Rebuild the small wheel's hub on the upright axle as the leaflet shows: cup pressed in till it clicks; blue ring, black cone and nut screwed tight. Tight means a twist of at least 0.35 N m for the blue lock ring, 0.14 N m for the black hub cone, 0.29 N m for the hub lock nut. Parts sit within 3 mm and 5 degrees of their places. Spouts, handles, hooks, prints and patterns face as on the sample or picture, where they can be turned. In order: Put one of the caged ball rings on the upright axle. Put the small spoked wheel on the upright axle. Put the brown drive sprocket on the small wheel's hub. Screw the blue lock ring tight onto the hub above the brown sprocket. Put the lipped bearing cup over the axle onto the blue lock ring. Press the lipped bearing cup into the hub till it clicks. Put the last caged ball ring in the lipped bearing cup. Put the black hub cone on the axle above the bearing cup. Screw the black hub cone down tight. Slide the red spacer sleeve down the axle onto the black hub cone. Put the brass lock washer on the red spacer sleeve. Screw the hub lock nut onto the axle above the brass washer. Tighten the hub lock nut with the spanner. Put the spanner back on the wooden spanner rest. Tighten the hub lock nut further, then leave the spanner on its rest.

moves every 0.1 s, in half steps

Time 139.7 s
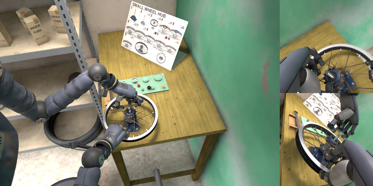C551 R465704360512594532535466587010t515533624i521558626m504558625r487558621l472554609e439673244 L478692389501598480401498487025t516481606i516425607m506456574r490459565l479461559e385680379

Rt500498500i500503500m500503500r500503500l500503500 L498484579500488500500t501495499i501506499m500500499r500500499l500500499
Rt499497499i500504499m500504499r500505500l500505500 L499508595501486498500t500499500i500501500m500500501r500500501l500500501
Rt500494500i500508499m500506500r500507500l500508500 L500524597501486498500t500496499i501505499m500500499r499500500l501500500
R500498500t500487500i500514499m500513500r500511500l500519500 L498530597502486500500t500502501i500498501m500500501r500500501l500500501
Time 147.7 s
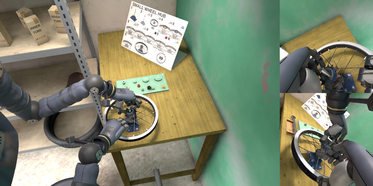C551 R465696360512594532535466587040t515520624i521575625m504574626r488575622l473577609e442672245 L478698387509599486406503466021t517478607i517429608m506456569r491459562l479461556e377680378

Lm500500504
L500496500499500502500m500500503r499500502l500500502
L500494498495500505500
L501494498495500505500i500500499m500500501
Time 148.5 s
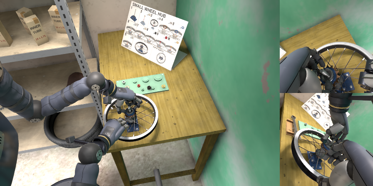C551 R465696360512594532535466587040t515520624i521575625m504574626r488575622l473577609e442672245 L478697387505598482406499466021t517478606i517428607m506456574r490460565l478461559e379680379

Lt501491500i501507500
Lt500497499i500502499r501500500
Lt499500500i500502500r500501500
Lt500499500i500504501
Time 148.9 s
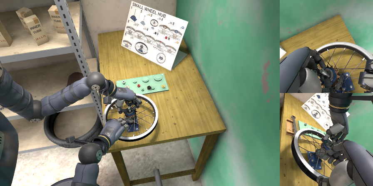C551 R465696360512594532535466587040t515520624i521575625m504574626r488575622l473577609e442672245 L478697387505598482406499466014t517474606i517433607m506456574r490460566l478461559e379680379

Li500504501
Lt501496500i501504500
Lt500496500i500502500r500499500
Lt500500499i500502499
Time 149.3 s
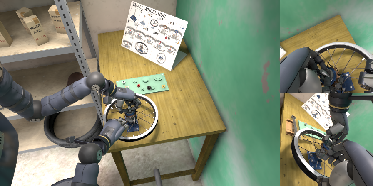C551 R465696360512594532535466587040t515520624i521575625m504574626r488575622l473577609e442672245 L478697387505598482406499466008t517470606i518437608m506456574r490460566l478461559e379680379

Lt501497498i501505498m500500498r500499498l501500499
L500506500t500501500i500501500m500500501r501500500l501500500
L500512500t500497499i500503499m500500499r500500499l500500499
L500514500t500499501i500498501m500500501r500500501l500500501
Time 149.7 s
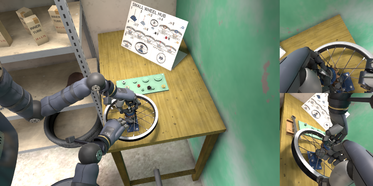C551 R465695360512594532535466587040t515520624i521575625m504574626r488575622l473577609e442671245 L478698387506598482406499466005t518468605i518441606m506457573r490460565l479461559e379680379

L498518500
L498522500i499496502
L500526500t500501502
L500532500t499502503i498496503
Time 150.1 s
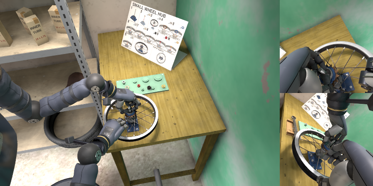C551 R464695360513594532535466587040t515520624i521575625m504574626r488575622l473577609e442671245 L478698387507598482406501466003t518466604i518440606m506457574r490460566l479461560e378680379

L500536502
L500540502t499503504i499496504
L500544502t499503505
L500546502t499504505i499495505
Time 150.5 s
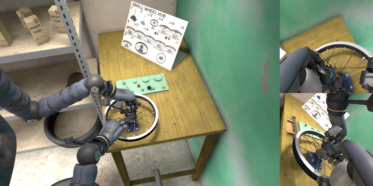C551 R464695359513594532535466587040t515520624i521575625m504574626r488575622l473577609e442671245 L478698387508598482406502466003t518466604i518439606m506457574r490460566l479461560e378680379

Lt499504506i498495505
hold
L500548502t498505507i498494506
Lt498506507
Li498493506
Lt498507508
L500548502i498492507
hold
Lt498508508i498491506
Lt498508508i498490506
Lt498509508
hold
L500548502t498512508i497487506
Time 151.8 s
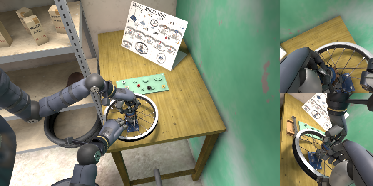C551 R464695359513594532535465587040t515520624i521575625m504574626r488575622l473577609e442672245 L478698387508598482406502466003t518466605i518440607m506457574r490460566l479461560e378680379

L500534502i497486506
L500518502t498513508
L500508502499502504500t498514507i497486505
L498502500t498513506
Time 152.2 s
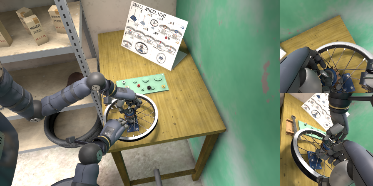C551 R465696360512594532535466587040t515520624i521575625m504574626r488575622l473577609e442672245 L479697387506598482406500467015t518471610i516427613m506457574r490460566l479461560e379680379

L496502499t498510504i500502498
Lt498509502i502509495
Lt499507501i502509496
Lt499505500i501505498
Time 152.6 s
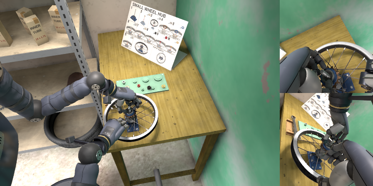C551 R465695360512594532535466587040t515520624i521575625m504574626r488575622l473577609e442672245 L478697387505598482406499467017t516477611i517434609m506457574r490460566l479461560e380680380

L500500500t499502499
Lt501494496
Lt501492496
Lt501493497
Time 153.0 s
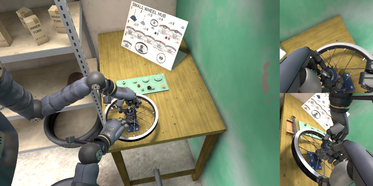C551 R465695360512594532535466587040t515520624i521575625m504574626r488575622l473577609e442671245 L479697387505598482406499467011t517472607i518435608m506457574r490460566l479461560e380680380

Lt500501498i499496499
L498504500t500507499i499493499
L498506500t500507500
L498504500
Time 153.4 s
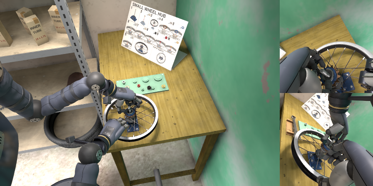C551 R465695360512594532535466587040t515520624i521575625m504574626r488575622l473577609e442671245 L478697387505598482406499467020t517477606i517429607m506457574r490460566l479461560e379680379

hold
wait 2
L500504500501498498500
L498506500503498495500
L498504499501500496500
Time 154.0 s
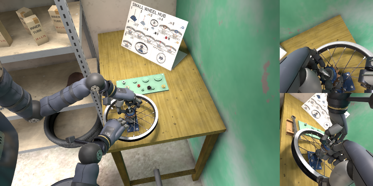C551 R465696360512594532535466587040t515520624i521575625m504574626r488575622l473577609e442672245 L478698387507598483406501466021t517478606i517428607m506457574r490460566l479461560e378680379

hold
hold
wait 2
Lt500495500i500505500
hold
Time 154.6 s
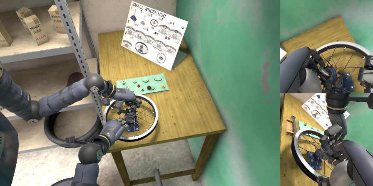C551 R465696360512594532535466587040t515520624i521575625m504574626r488575622l473577609e442672245 L478698387508598483406502466019t517477606i517430607m506457574r490460566l479461560e377680379

Li500505500
Lt500498500i500500501
Lt500502499i500501499
Lt500499499i501504498m500500498r500500498l500500498
Lt500496498i501507497m500500497r500500497
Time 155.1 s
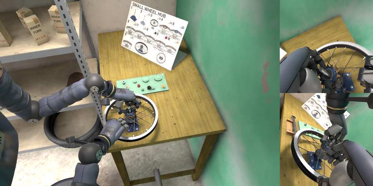C551 R465696360512594532535466587040t515520624i521575625m504574626r488575622l473577609e442672245 L478698387508598483406502466015t517475606i517433607m506457574r490460566l479460559e377680379

Lm500500497r500500497l501500497
Lt500494498i501508497m500500497r500500497
Lm500500497r500500497l501499498
Lm500500497r500500497l500500498
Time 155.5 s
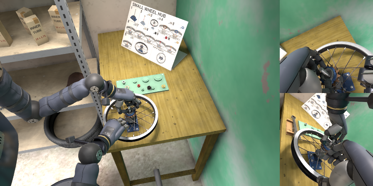C551 R465696360512594532535466587040t515520624i521575625m504574626r488575622l473577609e442672245 L478698387508598483406502466014t517474606i517433608m506456569r490460562l479460556e377680379

Lm500500497r500500497l500500498
L500498500
L500496500m500500497r500499497l500499498
L502494500
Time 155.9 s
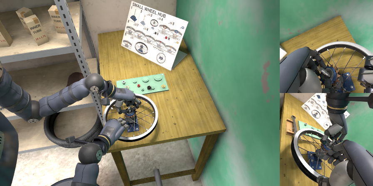C551 R465696360512594532535466587040t515520624i521575625m504574626r488575622l473577609e442672245 L478698387508598483406501466014t517474607i517433608m506456566r490460559l479460554e377680379

hold
L500494500t500494497m500499498r499499499l500499498
hold
hold
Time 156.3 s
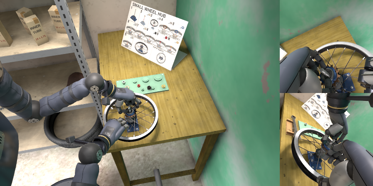C551 R465696360512594532535466587040t515520624i521575625m504574626r488575622l473577609e442672245 L478697387508598483406502466015t517474607i517433608m506456563r490458557l478458551e378680379

Lt500495498i501507498r500499499
Lt500498499i500503499
Lt500501500i500499500r500501500
Lt500502500i500498499r500501501l500500501
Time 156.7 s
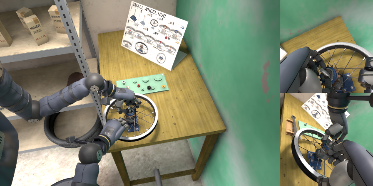C551 R465696360512594532535466587040t515520624i521575625m504574626r488575622l473577609e442671245 L478697387508598483406502466014t517474607i517434608m506455563r490458556l478458551e378680379

Lt500503500i500495500m500501503r500501502
Lm500500506r500502503l501503503
Lm500501507r500501505l501503504
Lm500500506l500501503
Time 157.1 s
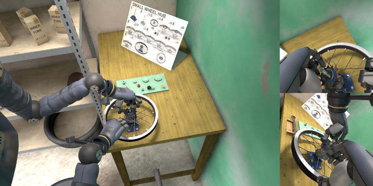C551 R465696360512594532535466587040t515520624i521575625m504574626r488575622l473577609e442672245 L478697387508598483406502466019t517477607i517429608m506456569r490460560l479461554e378680379

L499500502m500500505r500501503l500500502
L492492520r500500502l500500502
L484484545m500500502r500500502
L479490569500496500500r500500502l501500502
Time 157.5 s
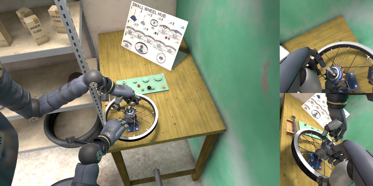C551 R465696360512594532535466587040t515520624i521575625m504574626r488575622l473577609e442672245 L477695392508598483406502466019t517477607i517429608m506456574r490460563l478461557e377679382

L477502585500494500500r500500502
L476514592500494500500l501500502
L478522593502492500500r500499501
L478528591502492500500l500500501
